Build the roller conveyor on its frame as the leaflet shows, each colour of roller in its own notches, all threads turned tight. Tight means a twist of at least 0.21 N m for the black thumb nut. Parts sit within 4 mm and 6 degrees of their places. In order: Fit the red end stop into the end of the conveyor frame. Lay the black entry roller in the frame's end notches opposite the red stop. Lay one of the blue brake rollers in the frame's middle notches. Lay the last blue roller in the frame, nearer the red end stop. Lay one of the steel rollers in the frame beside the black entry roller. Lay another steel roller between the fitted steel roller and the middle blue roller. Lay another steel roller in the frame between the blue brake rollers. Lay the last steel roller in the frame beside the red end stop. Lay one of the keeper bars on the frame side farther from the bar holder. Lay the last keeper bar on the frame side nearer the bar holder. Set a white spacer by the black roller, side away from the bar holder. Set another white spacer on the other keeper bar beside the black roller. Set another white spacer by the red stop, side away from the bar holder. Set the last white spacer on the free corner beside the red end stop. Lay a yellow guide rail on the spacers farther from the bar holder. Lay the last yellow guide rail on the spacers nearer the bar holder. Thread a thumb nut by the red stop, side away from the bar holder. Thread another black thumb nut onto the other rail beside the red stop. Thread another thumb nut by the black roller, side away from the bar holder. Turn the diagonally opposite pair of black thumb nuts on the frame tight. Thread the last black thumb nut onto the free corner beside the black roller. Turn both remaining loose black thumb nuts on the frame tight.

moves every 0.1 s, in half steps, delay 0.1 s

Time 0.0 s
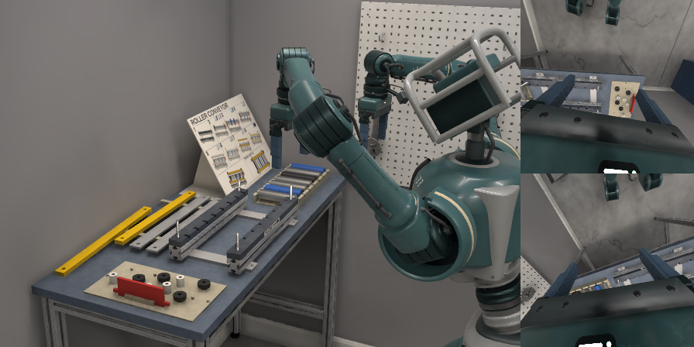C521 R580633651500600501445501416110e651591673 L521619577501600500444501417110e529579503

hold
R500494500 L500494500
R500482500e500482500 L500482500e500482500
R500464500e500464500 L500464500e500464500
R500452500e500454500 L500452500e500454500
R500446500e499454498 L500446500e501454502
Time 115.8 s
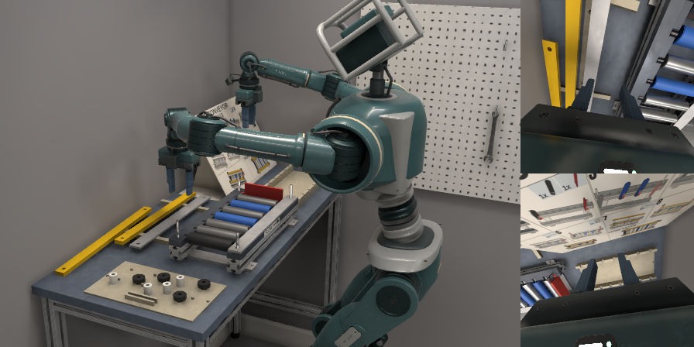C521 R495653764501600502542498591038e567617761 L446674665502600501591499459046e473611595

L458502512
L466506512
L477510508
L486512503
L494508501
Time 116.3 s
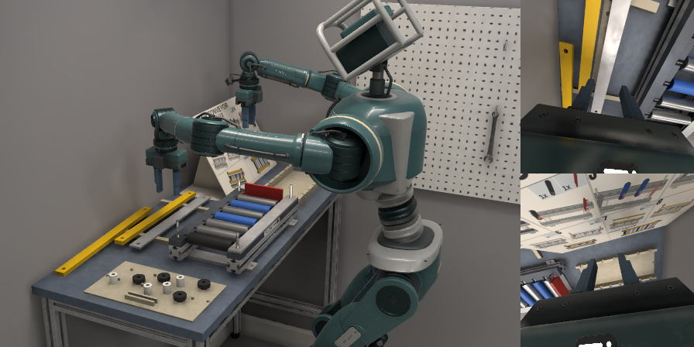C521 R495653764501600502542498591038e567617761 L438676668501600501591499459046e474613602

hold
hold
hold
L504522511
L510548522
L516570532
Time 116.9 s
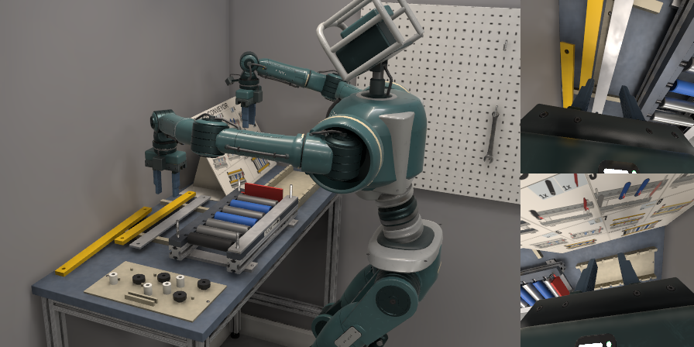C521 R495652764501600502542498591038e567617761 L439680669501600501591499459046e474616604

L516576537
L515572531
L510560522500500500500
L506544511
L502530504
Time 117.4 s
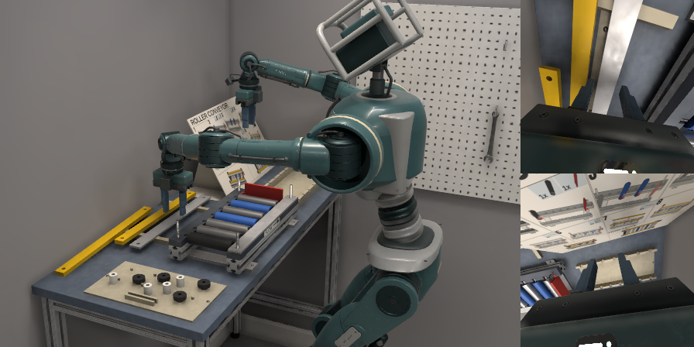C521 R495653764501600502542498591038e567617761 L442698677501600500591499459046e477626613

L501516502
L501508502
hold
hold
hold
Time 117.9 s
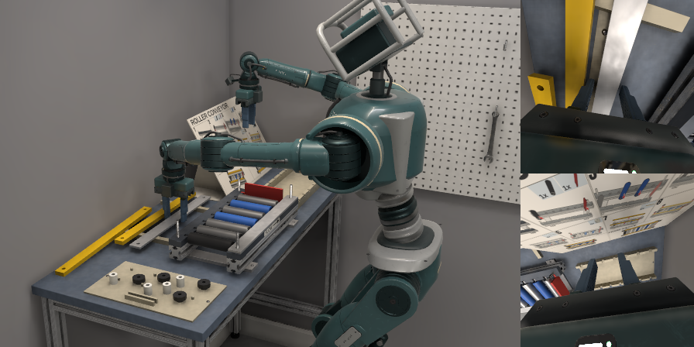C521 R495653764501600502542498591038e567617761 L442701677501600501591499459046e478627613

L499500498500500500460
L499500498500500500460
L500500500500500500460
hold
L502486499
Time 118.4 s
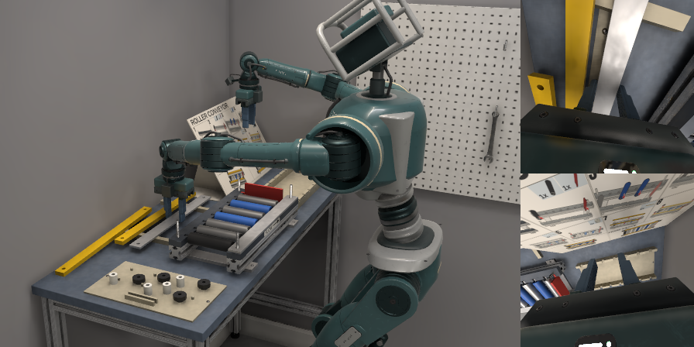C521 R495653764501600502542498591038e567617761 L442701677501600501591499459035e478627613

L502462499
L510434497
L525414491
L542410481
L560422472
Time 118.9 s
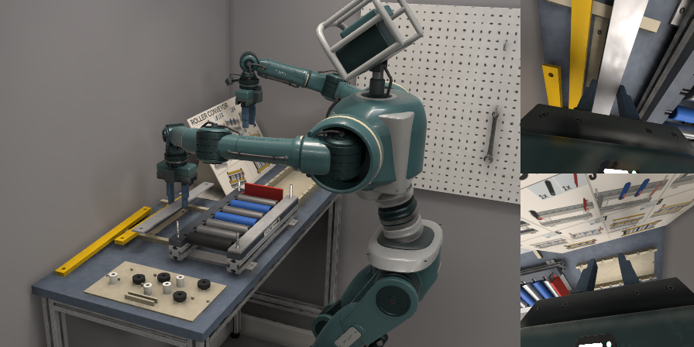C521 R495653764501600502542498591038e567617761 L447684675501600501591499459035e475617605

L565442469
L558460473e494466455
L547474478e497474470
L540482482e498482476
L537486484e499484482
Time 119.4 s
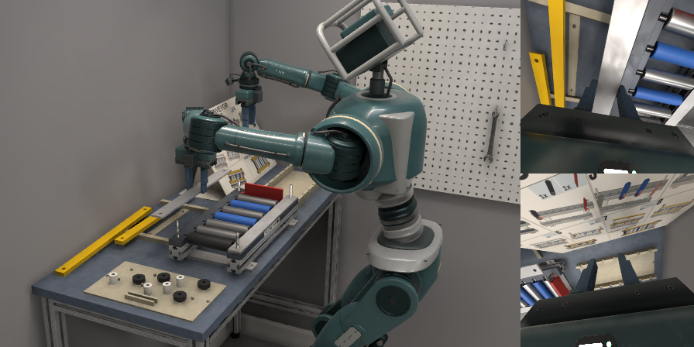C521 R495653764501600502542498591038e567617761 L462674668501600501591499459035e473609594

L534484483
L534488483
L534492483
L528498489
L517504493
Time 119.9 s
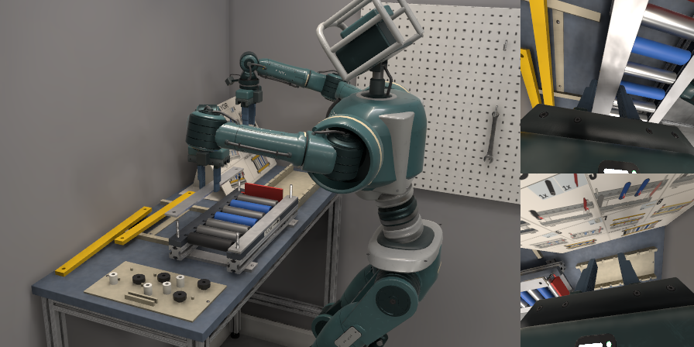C521 R495653764501600502542498591038e567617761 L470672664501600501591499459035e473606589

L507506496
hold
L500500500
L500500500
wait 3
L500500500
L500504500
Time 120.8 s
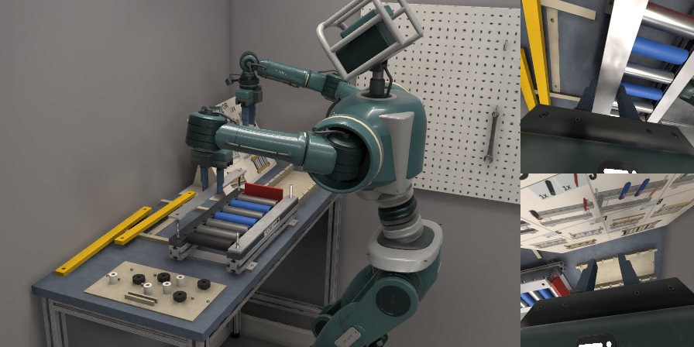C521 R495653764501600502542498591038e567617761 L471673664501600500591499459035e473606589

L500510500
L500510500
L500510500
L500508500
L500510500
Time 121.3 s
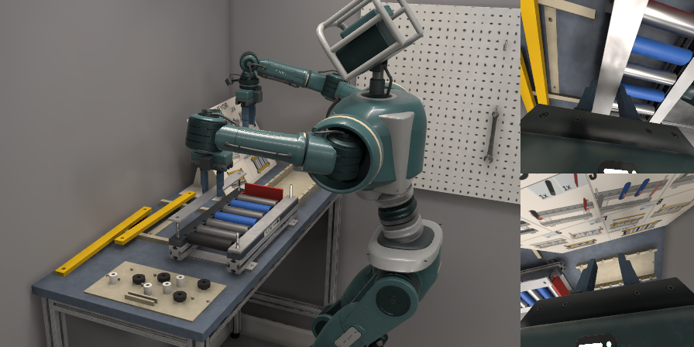C521 R495653764501600502542498591038e567617761 L471675664501600500591499459035e472608589

L500510500
L500510500
L500508500
L500508500
L500510500
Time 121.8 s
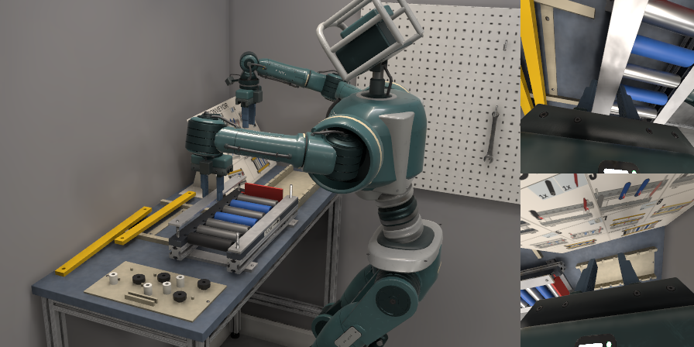C521 R495653764501600502542498591038e567617761 L471678664501600500591499459035e472609589

L500510500
L500510500
L500510500
L500510500
L500508500
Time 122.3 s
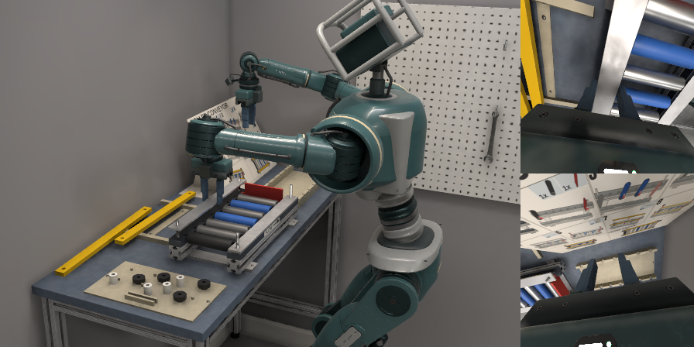C521 R495653764501600502542498591038e567617761 L471681664501600500591499459035e472611590

L500508500
L500510500
L502510499
L502508499
L500508500
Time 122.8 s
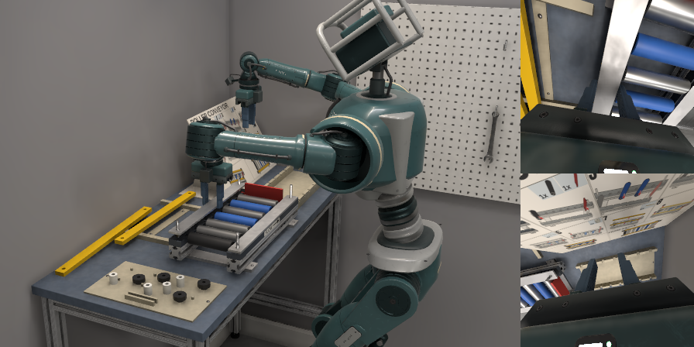C521 R495653764501600502542498591038e567617761 L471684664501600500591499459035e472612590

L500510500
L500510500
L500506500
L500502500
hold
